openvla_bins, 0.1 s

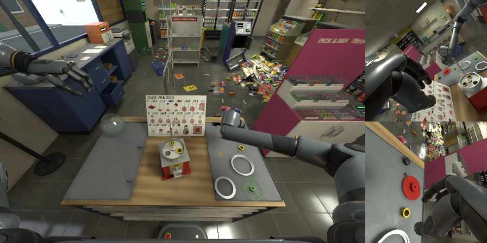R 323 80 724, 33 80 49, 52 -59 61, 27, tips 17 16 123, 26 76 125, 6 44 75, -13 40 66. L -363 -112 446, 40 58 71, -89 42 16, 23, tips 17 -27 124, 25 -66 124, 6 -67 124, -13 -40 66. Base. Head 0 46. Camera 741, 0 -70 -72

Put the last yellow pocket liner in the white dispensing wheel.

139 136 136 129 140 137 72 128 128 128 128 128 128 128 128 128 128 128 128 128 128 128 128 128 128 63 128 128 128 128 128 128 128 128 128 128 128 128 128 128 128 128 128
